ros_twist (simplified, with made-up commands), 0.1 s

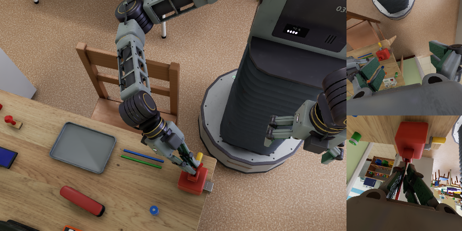R 573 -230 150, 25 70 -67, -95 31 -3, 7. L 508 -11 360, 0 0 -100, 0 100 0, 112. Camera 794 -199 987, -39 -13 -91, -32 95 0

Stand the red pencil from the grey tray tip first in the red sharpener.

right_twist: {linear: {x: 0.000, y: 0.000, z: 0.000}, angular: {x: 0.00, y: 0.00, z: 0.00}}
right_gripper: {position: 0.026}
left_twist: {linear: {x: 0.000, y: 0.000, z: 0.000}, angular: {x: 0.00, y: 0.00, z: 0.00}}
left_gripper: {position: 0.112}
